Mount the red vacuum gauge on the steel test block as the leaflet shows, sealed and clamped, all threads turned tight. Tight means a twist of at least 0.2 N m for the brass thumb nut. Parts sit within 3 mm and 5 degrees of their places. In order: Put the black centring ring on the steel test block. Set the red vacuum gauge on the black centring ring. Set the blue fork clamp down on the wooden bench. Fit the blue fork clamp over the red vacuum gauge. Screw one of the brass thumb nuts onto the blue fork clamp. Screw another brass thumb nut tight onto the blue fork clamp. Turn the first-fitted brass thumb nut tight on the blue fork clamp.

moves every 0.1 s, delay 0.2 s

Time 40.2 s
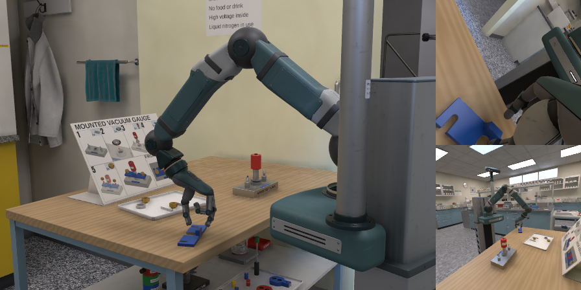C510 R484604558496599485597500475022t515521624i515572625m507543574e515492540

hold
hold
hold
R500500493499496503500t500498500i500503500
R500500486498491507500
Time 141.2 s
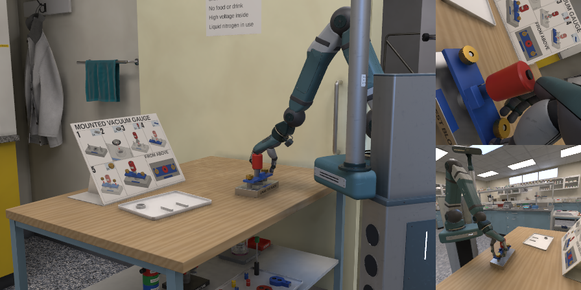C510 R541598685509596527405500530034t515522624i524571625m506571625e600469639

hold
R501500500t500505500i500495500m500495500
hold
Rt500505500i500495500m500495500
Rt500504500i500499500m500495500
Rt500504500m500495500
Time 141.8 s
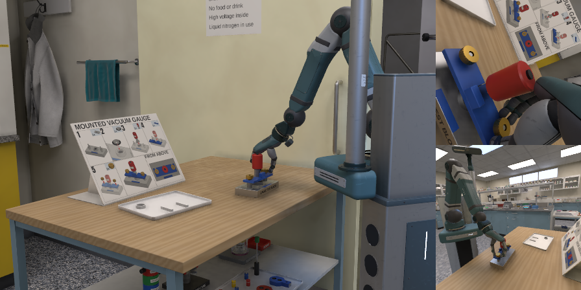C510 R541598685509596527405500530027t515526624i524568626m506567625e600469639

Rt500499500m500495500
R500500500500500500500t500501500i500498500m500499500
Rt501512497i499492498m500495498
Rt502524492i498488496m499491495
Rt502527490i498486495m499489494
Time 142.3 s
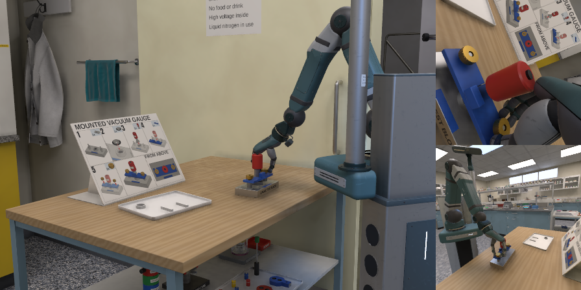C510 R541598685509596527405500530022t515528624i524567626m507563625e600469639

Rt503528489i498484495m499488494
Rt503529489i498483495
R500499500500501500500
R500499500498502501500
R500499501497504501500
R500499501496505501500
R500499501496506501500
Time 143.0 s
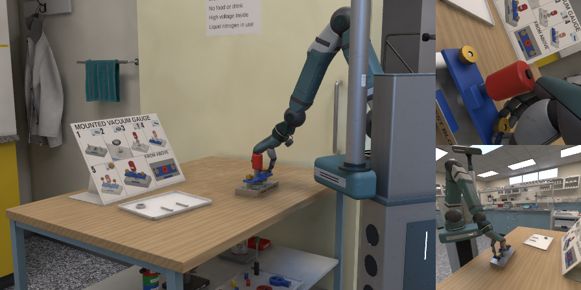C510 R541598685508596526405500532019t515530624i523567626m506562624e600469639

R500499501496506501500
R500499501496506502500
R500499501496506502500
R500499501496505501500
